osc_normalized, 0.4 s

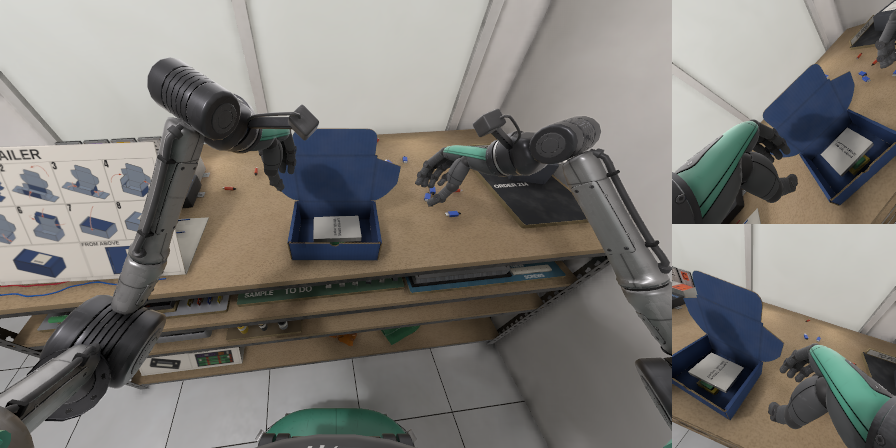R 518 -191 1009, -1 42 -91, 99 10 3, 47, tips 15 18 124, 21 80 126, 4 80 125, -12 80 122, -27 79 109. L 497 98 1062, 13 -2 -99, -97 19 -13, 30, tips 15 -24 124, 21 -69 125, 4 -70 125, -12 -70 122, -28 -72 110. Base. Head 0 42. Camera 121 0 1334, 68 0 -73, 0 -100 0

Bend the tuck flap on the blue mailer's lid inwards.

[0.046, -0.319, 0.102, 0.265, -0.016, 0.073, 0.56, 0.006, 0.094, -0.024, 0.000, -0.071, -0.012, 0.000, -0.041, -0.005, 0.000, -0.045, 0.001, -0.001, -0.037, -0.001, 0.028, -0.176, 0.022, 0.001, 0.001, 0.017, 0.35, 0.000, 0.000, 0.000, 0.000, 0.000, 0.000, 0.000, 0.000, 0.000, 0.000, 0.000, 0.000, 0.000, 0.000, 0.000, 0.000, 0.000, 0.000, 0.000, 0.000]
